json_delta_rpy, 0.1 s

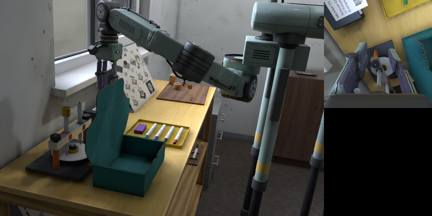R 675 170 219, 0 1 -100, -92 38 0, 42. Base. Camera 235 1220 521, 21 -93 -32, -97 -24 7

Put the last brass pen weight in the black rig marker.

{"arm": {"position": {"x": -4.7, "y": -22.9, "z": -0.6}}}
